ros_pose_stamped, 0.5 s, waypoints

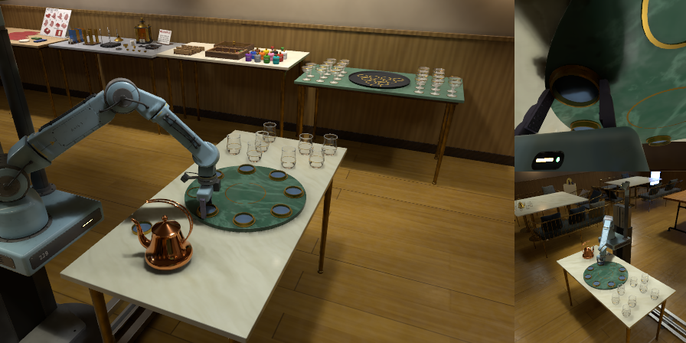R 499 399 34, 0 0 -100, -25 97 1, 72. Base. Camera 1135 -688 827, -34 82 -47, 92 38 0
pose: {position: {x: 0.4985, y: 0.3988, z: 0.0338}, orientation: {x: 0.126, y: -0.992, z: -0.003, w: 0.001}}
gripper: {position: 0.0716}
base: {forward: 0.0000, left: 0.0000, turn_left: 0.000}

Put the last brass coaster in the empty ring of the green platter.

pose: {position: {x: 0.4949, y: 0.3958, z: 0.0495}, orientation: {x: 0.120, y: -0.993, z: -0.005, w: 0.001}}
gripper: {position: 0.0720}
